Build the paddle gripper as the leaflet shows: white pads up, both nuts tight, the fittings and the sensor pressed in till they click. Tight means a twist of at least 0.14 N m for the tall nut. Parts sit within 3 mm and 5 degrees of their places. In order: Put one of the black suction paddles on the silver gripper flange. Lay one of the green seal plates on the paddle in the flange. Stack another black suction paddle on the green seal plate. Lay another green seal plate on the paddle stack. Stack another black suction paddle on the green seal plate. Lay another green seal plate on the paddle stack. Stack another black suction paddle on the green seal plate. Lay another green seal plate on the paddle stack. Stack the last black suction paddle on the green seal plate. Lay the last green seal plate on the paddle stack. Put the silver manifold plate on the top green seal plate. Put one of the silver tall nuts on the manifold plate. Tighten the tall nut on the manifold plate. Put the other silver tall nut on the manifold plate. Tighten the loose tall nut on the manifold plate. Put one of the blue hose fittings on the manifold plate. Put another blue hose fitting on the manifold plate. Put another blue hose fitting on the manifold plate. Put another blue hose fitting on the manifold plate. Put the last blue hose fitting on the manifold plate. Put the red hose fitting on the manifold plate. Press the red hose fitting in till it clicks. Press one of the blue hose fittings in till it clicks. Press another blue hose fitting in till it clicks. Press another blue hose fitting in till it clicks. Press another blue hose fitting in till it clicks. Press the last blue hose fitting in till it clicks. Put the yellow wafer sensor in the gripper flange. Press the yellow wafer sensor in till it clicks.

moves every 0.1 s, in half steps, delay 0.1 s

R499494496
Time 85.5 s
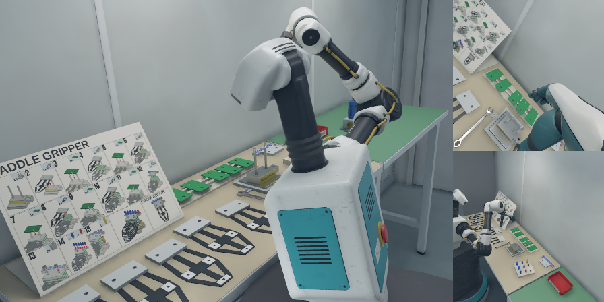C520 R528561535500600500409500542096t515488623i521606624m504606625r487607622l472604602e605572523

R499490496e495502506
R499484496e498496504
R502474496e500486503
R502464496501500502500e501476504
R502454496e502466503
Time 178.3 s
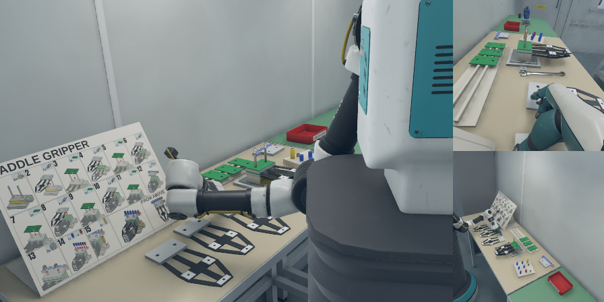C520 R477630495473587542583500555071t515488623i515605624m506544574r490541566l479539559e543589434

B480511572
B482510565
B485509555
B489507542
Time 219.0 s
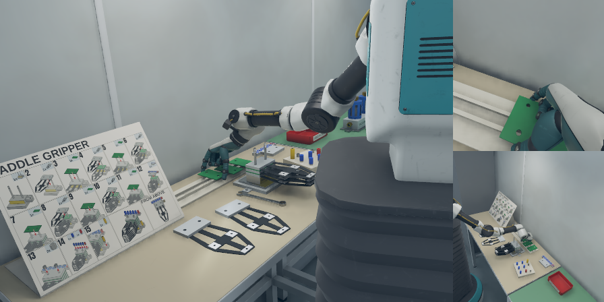C520 R482632568472591469425500566058t515498624i515598625m507544571r490540563l479540557e563567507

Rm500500497r500500497l500500498
hold
R502492496m500500497r500500497l500501498
R502480496500502500500
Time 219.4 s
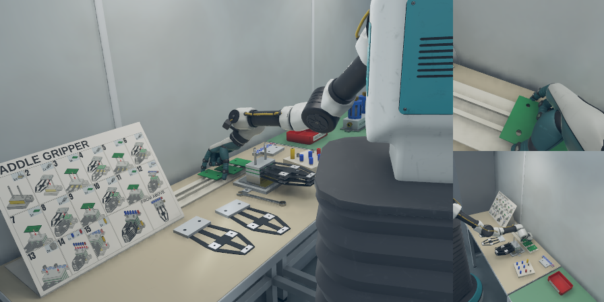C520 R482632568472591469425500566058t515498624i515598625m507544567r490540559l479540554e563567507

R505466496502504499500t501514501m500500497r500501498l500501498
R512452496502512499500
R521446491502520496500
R529442488502530496500m500501498r499501499l500501498
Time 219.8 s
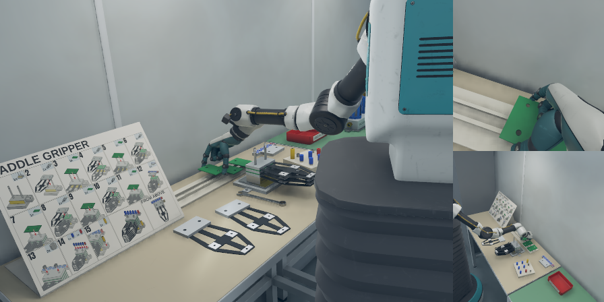C520 R483626568471591471428500570058t515498624i515598625m507544564r491541557l478541552e568568507

R532444486502536496500
R535448483502542496500
R538450481502546496500r500502499
R543448480502552499500
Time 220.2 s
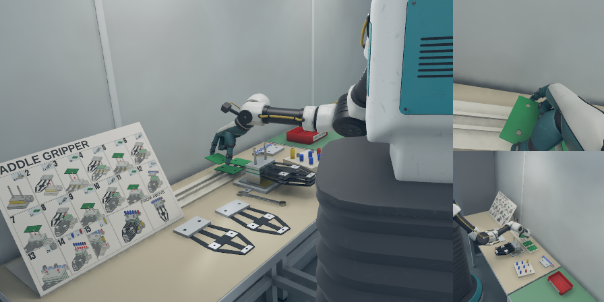C520 R489616566468593480448500585058t515498624i515598625m507545562r490542556l478542551e582572506

R549446478502558499500
R556446474501564502500
R560446474500570503500
R566448472498574507500
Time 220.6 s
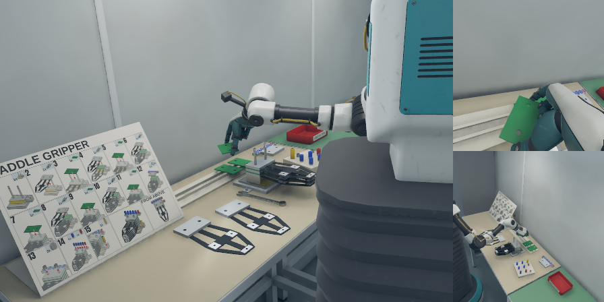C520 R499606562463593495485499599058t515498624i515598625m507545562r490543556l478542550e593572505

R570452469497574510500
R574460468499574511500
R574470468498574514500
R570488469497568515500
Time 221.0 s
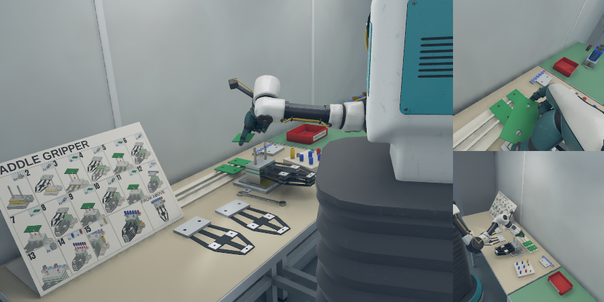C520 R513597557458590515534500594058t515498624i515598625m507545562r490543556l478542550e600572505

R560506474497556515500
R542522483497538510500
R521530491498520504500
R506522495498508501500
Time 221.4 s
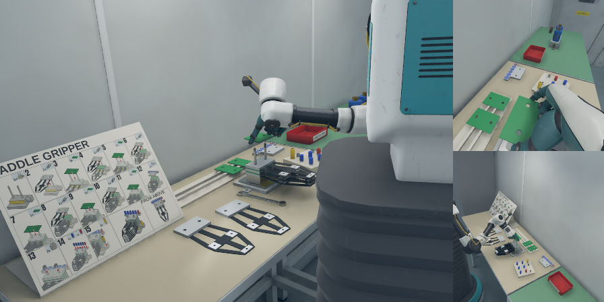C520 R523599554457586528563506578058t515498624i515598625m507545562r490543556l478542550e604573502

R500510497
R498500497499500498500
hold
hold
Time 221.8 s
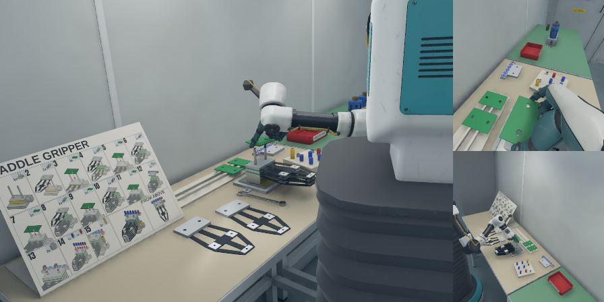C520 R524601554457586528564507576058t515498624i515598625m507545562r490543556l478542550e604575499

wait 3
R497498500
R494498499
hold
hold
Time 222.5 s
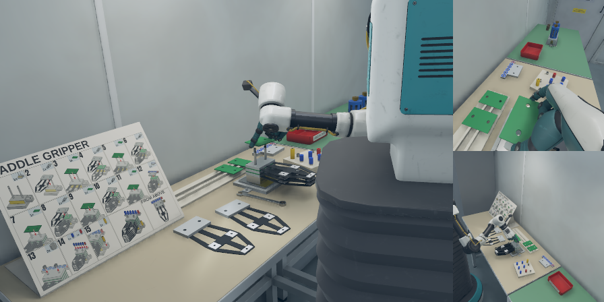C520 R523601554458586528564507576058t515498624i515598625m507545562r490543556l478542550e603576499

hold
R500498497
R499500496
R498502494
R498506494
R498508497
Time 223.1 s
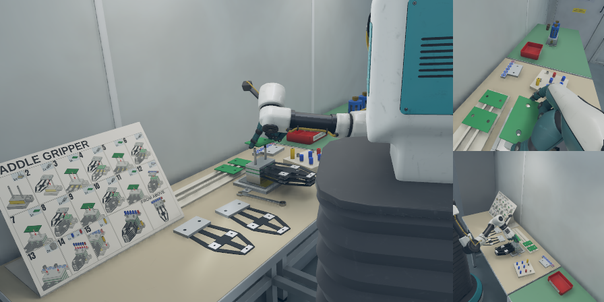C520 R523602553458586528564507576058t515498624i515598625m507545562r490543556l478542550e603576498

R499510498
R499510498
R499508498
R500508497
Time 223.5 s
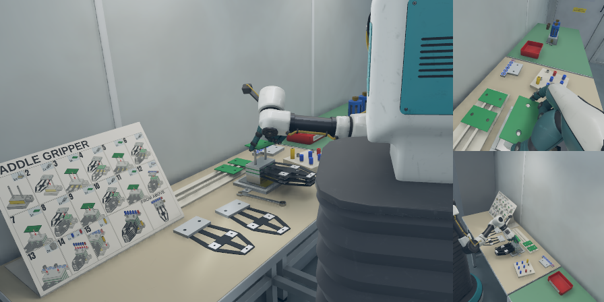C520 R523604553458586528564507576058t515498624i515598625m507545562r490543556l478542550e602578497

R500510497
R502510499
R500510500
R499510498
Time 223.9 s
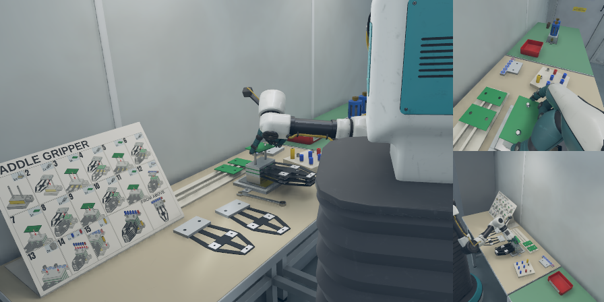C520 R524606553458586528564507576058t515498624i515598625m507545562r490543556l478542550e603578495

R500510497
R499508498502502499500
R499504498
hold
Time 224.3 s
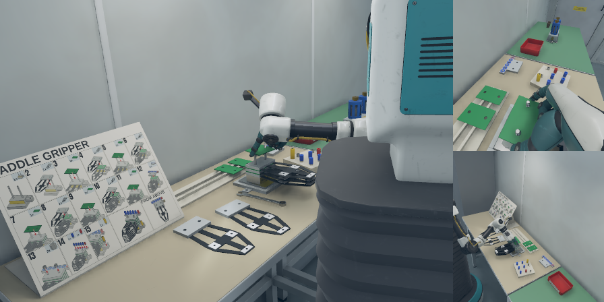C520 R524609553458586528564507576058t515498624i515598625m507545562r490543556l478542550e602580494

hold
R496520498500500490500
R494540499500500480500
R495548496501500482500
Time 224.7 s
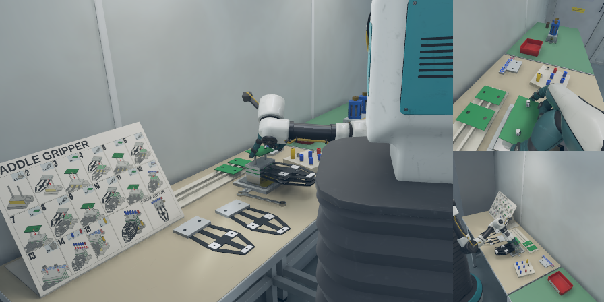C520 R524610553460587529565505576059t515497624i515597625m507545562r490543556l478542550e601581492

R495536496503500490500
R498520497
hold
hold
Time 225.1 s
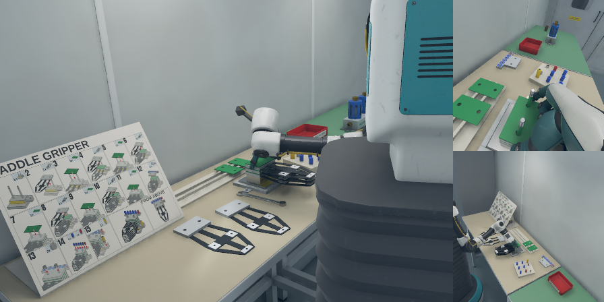C520 R523618553468590529565499576058t515498624i515597625m507545562r490543556l478542550e595585486

Rt500511501i500490501
R499496498t500504501i500497501
Rt500499500i500501500
R499490498t500497500i500503500
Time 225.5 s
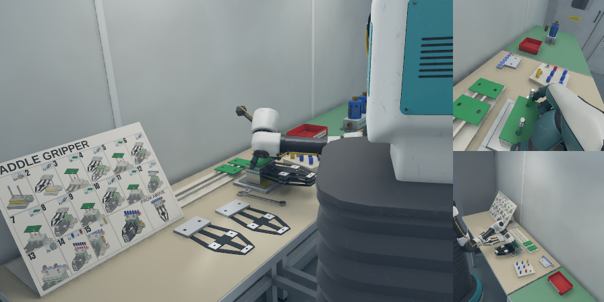C520 R523618553467590529565499576059t516497624i515598625m507545562r490543556l478542550e595585486

R499474498t500495500i500504500
R499452498500500500500t500490498i500507498m500499505r500498504l500498504
R499426498t500493499i500504499m500499506l500499503
R494412495m500500506r500498507l501498506
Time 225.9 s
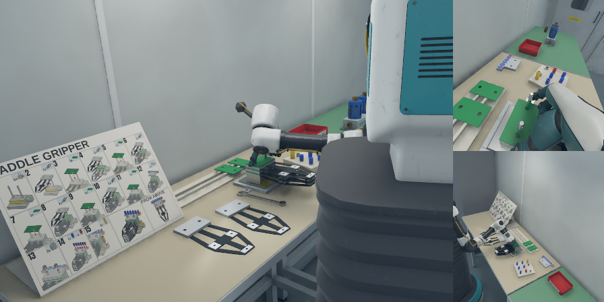C520 R523614553467590529565499576068t515491624i515603625m507544563r490543556l478541551e595584488

R466422486503504498500m500500506r500500504l500499503
R434450473509510495500t500501500m500500506r500500504
R403490456511516494500r500500502l500500502
R389522447512520493500r500500502
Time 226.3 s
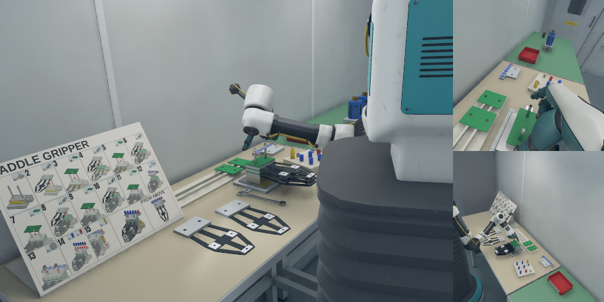C520 R518600551469589532567497574072t516487623i515606624m507544572r490541563l478539556e585585488

R398554442509528498500r500500502
R415572445505534504500l501500502
R445580451502534509500r500499501
R465580461498532514500
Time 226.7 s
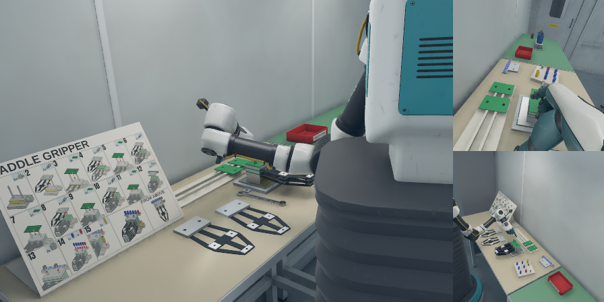C520 R499609541478588542579491561072t515488623i515606624m507544574r490541565l478539558e559587470

R486562475498526514500
R493542485499518511500
R497518492499508506500
hold
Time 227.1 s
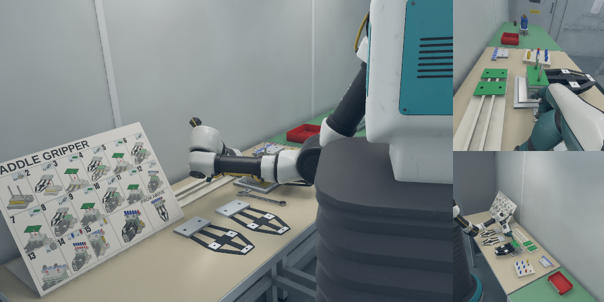C520 R494622536479586545589498545072t515488623i515606624m507544574r490540566l479539559e551585465

hold
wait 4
R503496498
hold
R503496498
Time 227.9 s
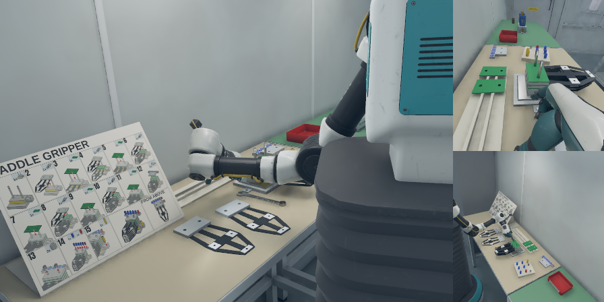C520 R494623536478587545590499544072t515488623i515606624m507544574r490540566l479539559e551585465

hold
hold
B499500502
B495501511
B489501526
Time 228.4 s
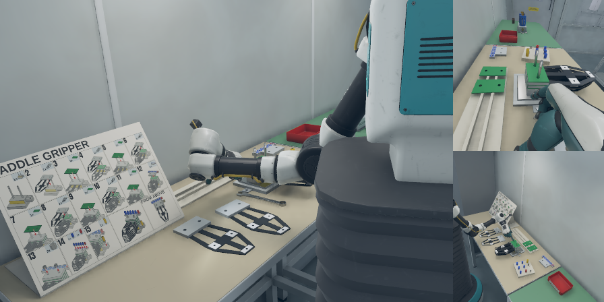C520 R493623536478587545589499545072t515488623i515606624m507544574r490540566l479539559e551585465

B482502542
B476503555
B471503566
B468503571
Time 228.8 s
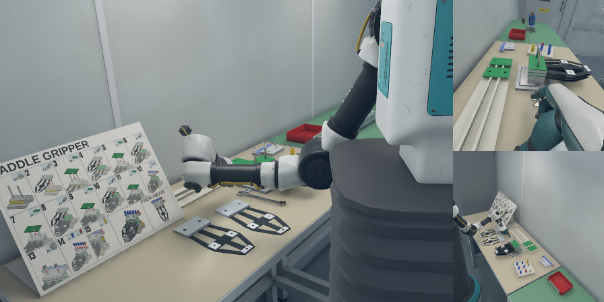C520 R485623521472587542583499556072t515488623i515606624m507544574r490540566l479539559e552586459

B468503572
B471502568
B474502561
B479502549
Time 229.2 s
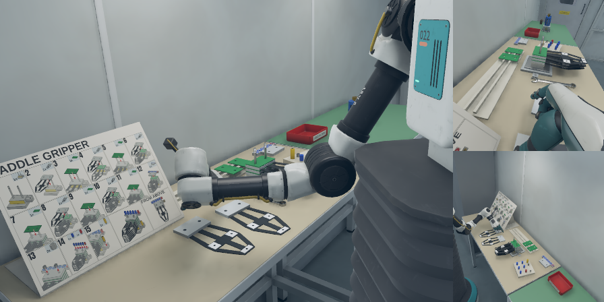C520 R476622496464586536570499572072t515488623i515606624m507544574r490540566l479539559e553585449

B485502534
B492501517
hold
hold
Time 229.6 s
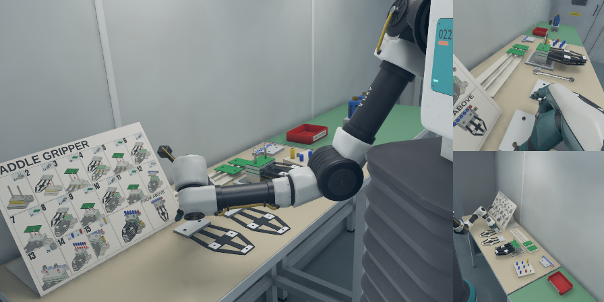C520 R474622485461586532564499577072t515488623i515606624m507544574r490540566l479539559e554585444

B500500500
R499500498
R498512497
R492528496
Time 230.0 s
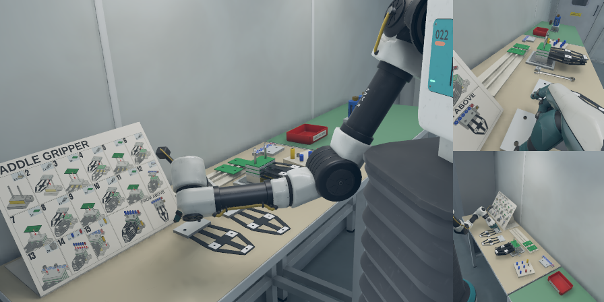C520 R473623485462587532563499577072t515488623i515606624m507544574r490540566l479539559e554585444

R492534496498500501500
R495530496
R499518498
hold
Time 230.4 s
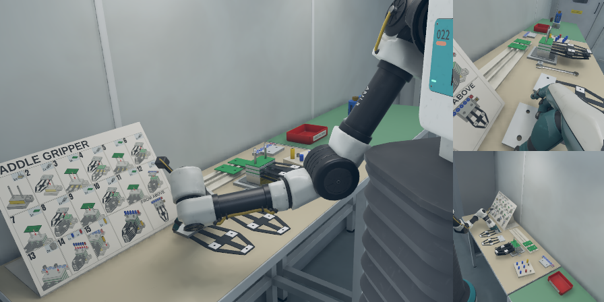C520 R471630485461587532564500577072t515488623i515606624m507544574r490540566l479539559e553584443

hold
hold
R503496498
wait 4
R503502498
R506510498
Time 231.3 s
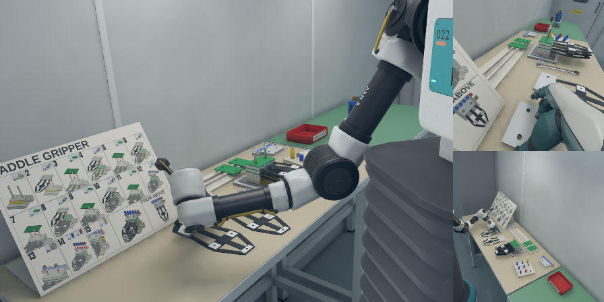C520 R471630485461587532563500577072t515488623i515606624m507544574r490540566l479539559e553584443

R506516498
R504518499
R502514499
R500508497
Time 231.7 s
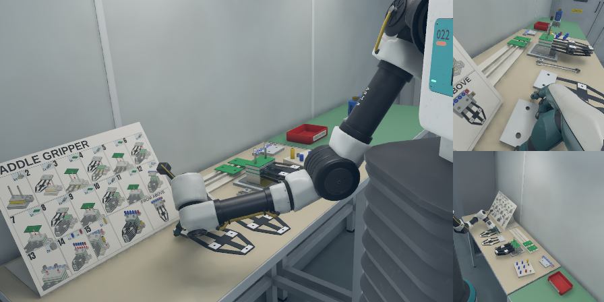C520 R472634485461587532564500577072t515488623i515606624m507544574r490540566l479539559e553584443

hold
hold
hold
Rt500511502i500496502
hold
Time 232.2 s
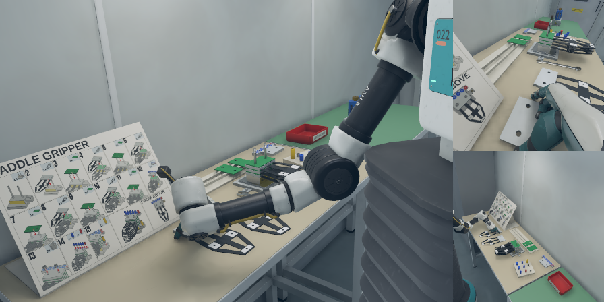C520 R472635484461587532563500577072t515488623i515606624m507544574r490540566l479539559e553584443

Ri500495501
Rt499507500i500495500
Ri500501499
Rt499507501i500496501
Rt499519502i500485503m500500497r500500497l500500498
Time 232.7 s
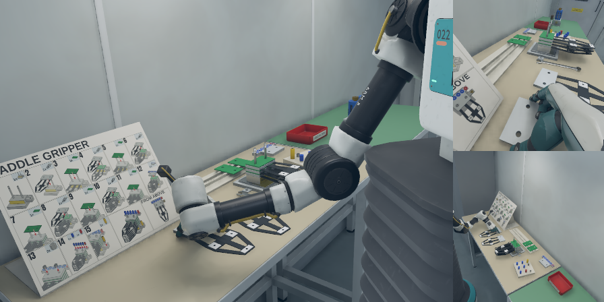C520 R472635484461587532563500577060t516497624i515599626m507544574r490540566l479539559e553584443

Rt500530501i501473503
Rt500533500i500472502m500500497r500500497l501500497
Rm500500497r500500497
Rm500500497r500500497l501500498
Ri501473502m500500497r500500497l500500498
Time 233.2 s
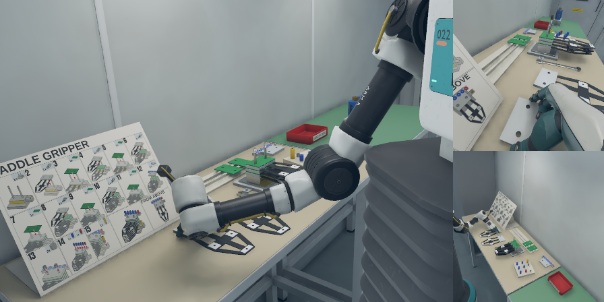C520 R472635484461587532563500577058t516497625i515597626m507544570r490540562l479539556e553584443

Rm500500497r500500497l500500498
hold
R503490500502498499500m500500497r500501497l500501498
R503472500
R503438498499490498500
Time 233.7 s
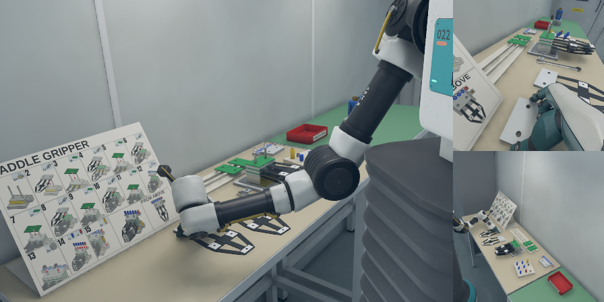C520 R472635484461587531563500578058t516498625i515597626m507544566r490540558l479540553e553584443

R507404492496480498500t502532500i501472502m500501498r499501499l500501498
R511378489494466495500
R517368487494456495500
R517368487493450498500t502531499r500502499
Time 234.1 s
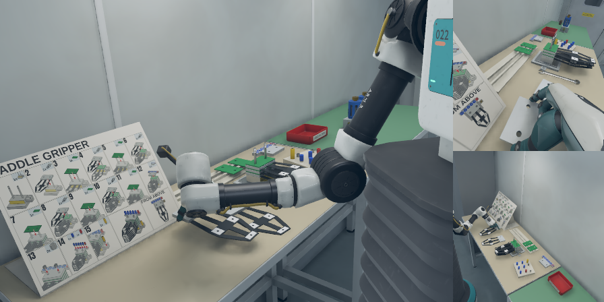C520 R473619483459588524553501585058t515498625i515597626m507545563r490541557l478541551e558587445

R519380488494452499500
R514404489494460499500
R511432491497472500500
R505458494500482500500
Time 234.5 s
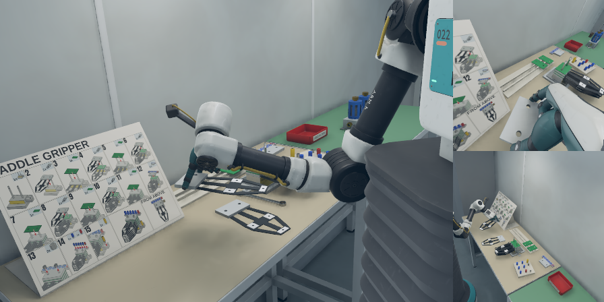C520 R476597481456589507524505597058t516498625i515598626m507545563r490543556l478541551e562589449

R502482496500492500500
hold
hold
hold
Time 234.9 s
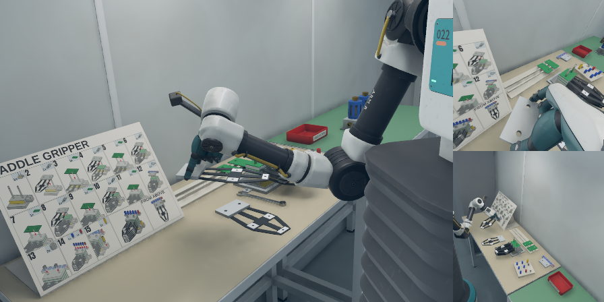C520 R476592480455589503517505598058t516499625i515598626m507545563r490543556l478541551e563589450

B500500499
B501498491
B504494478
R502496499 B507489463
B508485450
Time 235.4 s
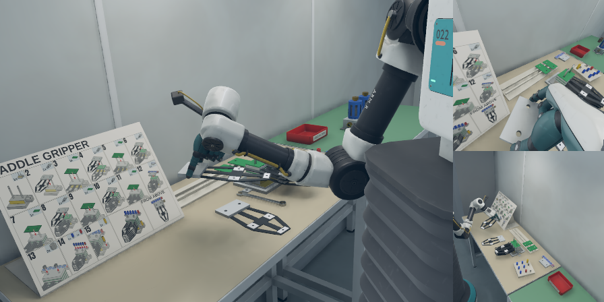C520 R478592484455589504519505598058t516499625i515598626m507545563r490543556l478541551e563589452

B509482439
B511479430
B512478426
B512478425
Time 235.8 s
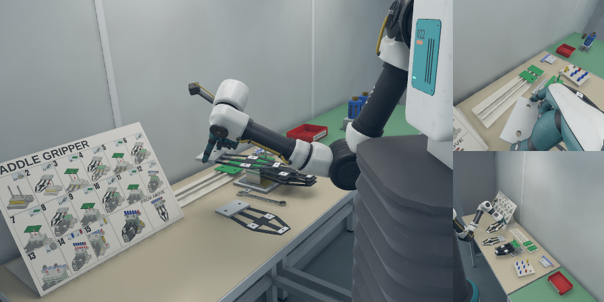C520 R489592511457589512536505593058t516499625i515598626m507545563r490543556l478541551e568589465

B511479426
B510481432
B509483442
B508486453
